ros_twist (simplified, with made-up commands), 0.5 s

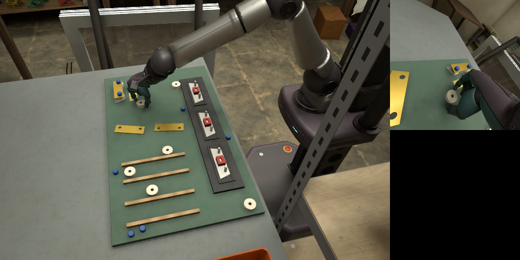R 664 -113 32, 0 0 -100, 64 -77 0, 22, tips 15 21 124, 15 73 126, 6 43 75, -10 40 66, -22 39 59. Base. Camera 655 669 737, -15 -65 -75, -97 23 1

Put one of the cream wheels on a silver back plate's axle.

twist: {linear: {x: 0.002, y: 0.001, z: -0.003}, angular: {x: 0.00, y: 0.00, z: 0.00}}
gripper: {position: 0.014}
thumb: {thumb_x: 0.000, thumb_y: 0.011, thumb_z: 0.000}
index: {index_x: 0.000, index_y: -0.012, index_z: 0.000}
middle: {middle_x: 0.000, middle_y: 0.000, middle_z: 0.000}
ring: {ring_x: 0.000, ring_y: 0.000, ring_z: 0.000}
little: {little_x: 0.000, little_y: 0.000, little_z: 0.000}
cmd_vel: {linear: {x: 0.000, y: 0.000}, angular: {z: 0.000}}
